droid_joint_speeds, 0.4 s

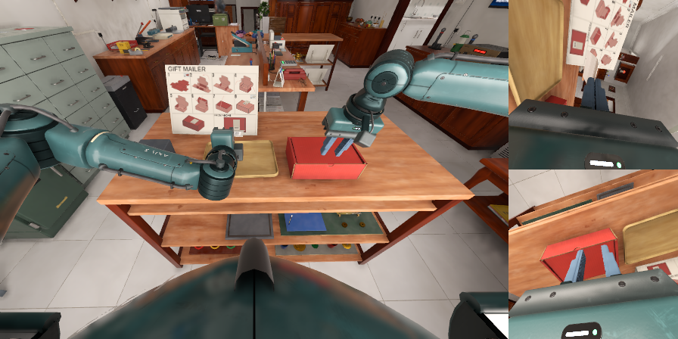R joints 109 53 -103 109 95 -78 57, 474 -213 182, 21 8 -97, 2 100 9, 31. L joints 91 28 -109 123 3 -93 17, 524 73 193, 98 0 -21, 21 0 98, 0. Torso joints 370. Base. Head 0 46. Camera 110 0 479, 70 0 -71, 0 -100 0

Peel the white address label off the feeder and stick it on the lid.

[0.02, -0.01, 0.01, -0.01, 0.02, -0.02, 0.00, 0.72, -0.07, -0.67, 0.15, -0.42, 0.17, -0.25, -0.02, 1.00, -0.010, 0.000, 0.000, 0.000, 0.00, 0.00]
